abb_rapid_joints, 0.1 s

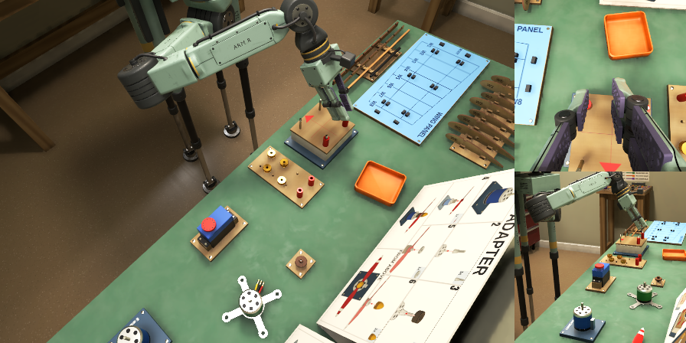R joints 57 102 -65 125 87 -84 -126, 703 87 988, 53 17 -83, 29 -96 0, 26. Torso joints 590. Camera 1095 -364 1648, -47 24 -85, 56 83 -8
MoveAbsJ [57.1,101.7,-64.7,124.6,87.4,-83.6,-125.7], vmax, fine, tool0;
g_MoveTo 25.5;
Set_torso [590.3];

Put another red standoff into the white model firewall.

MoveAbsJ [61.0,101.8,-65.0,121.9,87.4,-83.5,-127.7], vmax, fine, tool0;
